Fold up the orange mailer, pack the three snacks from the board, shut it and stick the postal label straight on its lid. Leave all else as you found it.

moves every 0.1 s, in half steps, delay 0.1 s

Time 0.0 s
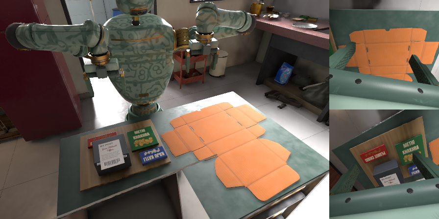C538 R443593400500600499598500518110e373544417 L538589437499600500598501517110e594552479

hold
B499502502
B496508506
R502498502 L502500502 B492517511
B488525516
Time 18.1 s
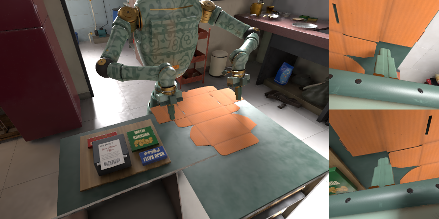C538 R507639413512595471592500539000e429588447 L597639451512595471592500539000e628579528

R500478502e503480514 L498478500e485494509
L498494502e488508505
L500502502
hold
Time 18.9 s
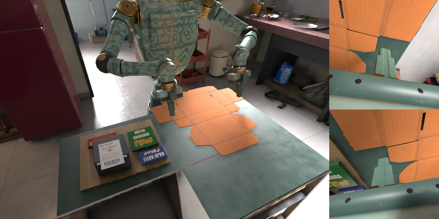C538 R507635414512595471592500539000e430584450 L597635451512595471592500539003e625578530

R574502587501500488500 L447472572500568496532
R583500599501502486500 L439468584498576494500
R583502599501502484500 L439470584498576494500
R580504597501500484500 L437474578498576494500
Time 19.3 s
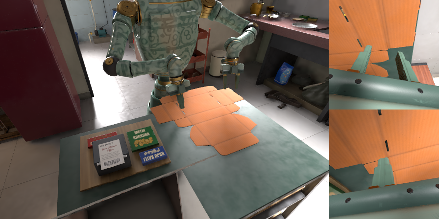C538 R522636431521594472592491538000e437589451 L586629465501594466600497493051e630575540

R572510588501500486500 L434488570493576490520
R554522565501500490500 L434510558487572487500
R533532540500500494500 L433528546487572487500
R513534517 L430534541493574490500
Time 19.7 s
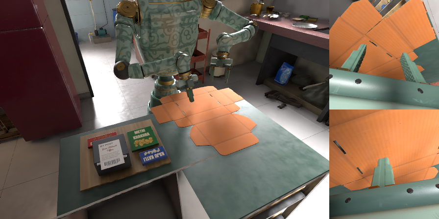C538 R534638446528592472591484538000e447596456 L575628478491593463585488449071e632575548

R502528506500500498500 L428534539498578494500
R498520500 L428534541496580496500
R498510500 L440534530484564495497
L460534505463532490500
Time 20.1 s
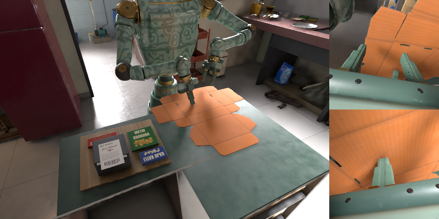C538 R536644448529591472591482537000e448599458 L558636487475591468539479410071e630579548

L475534482445506488500
L480534475439494488500
L484530475447494489494
L490528469465496492500
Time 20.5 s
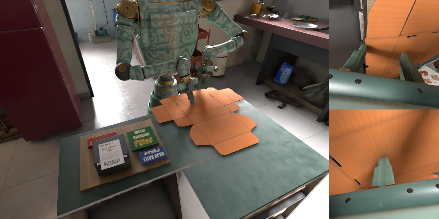C538 R536644448529591472591482537000e448599458 L553644484480577439530445422062e625590556

L494518468484498495478
R500510498 L497498484
L500480496498500500482
L502472498
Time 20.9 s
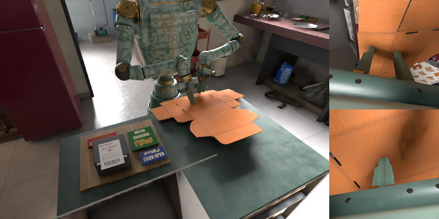C538 R536643448530591472591482538000e448599458 L551646480483570431528436428040e620596558

L503472492498498500491
L505476488
L503482490500500500487
hold
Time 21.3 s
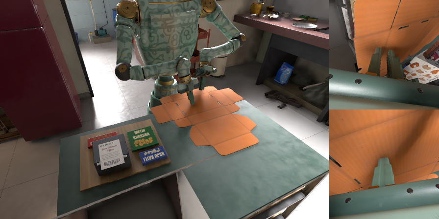C538 R536644448529591472591482537000e448599458 L552640479483570430529436429000e621595557

hold
hold
L501492512529504508530e524466462
L502484524557510514500e538438433
